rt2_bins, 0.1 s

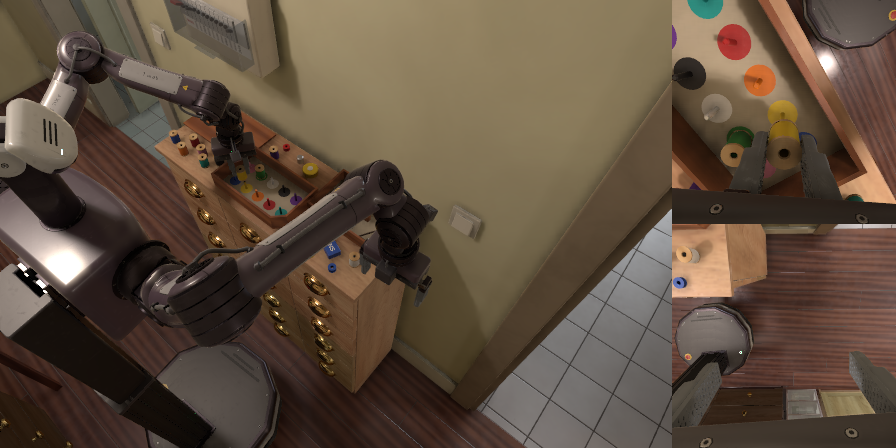R 348 -528 280, 0 0 -100, 0 -100 0, 110. L 490 55 91, 0 0 -100, -75 66 0, 27. Base. Camera -35 -699 1087, 44 35 -83, 59 -81 -2

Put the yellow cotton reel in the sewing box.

0 128 128 128 128 128 128 0 129 127 119 128 128 128 202 128 128 128
